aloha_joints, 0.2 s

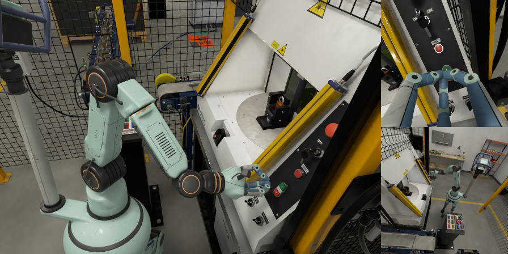R joints 111 9 130 120 55 8, -42 -553 307, 38 -90 -22, -62 -7 -78, 0, tips 0 -9 143, 6 1 142, -6 1 143. Torso joints 235. Base. Camera -564 -414 929, 75 14 -64, 20 -98 2
[1.939, 0.149, 2.265, 2.098, 0.955, 0.138, 0.00, 0.000, -0.009, 0.143, 0.006, 0.001, 0.142, -0.006, 0.001, 0.143, 0.235, 0.000, 0.000, 0.000]

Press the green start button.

[1.939, 0.149, 2.265, 2.098, 0.955, 0.138, 0.30, 0.000, -0.033, 0.146, 0.031, 0.015, 0.146, -0.031, 0.017, 0.147, 0.235, 0.000, 0.000, 0.000]
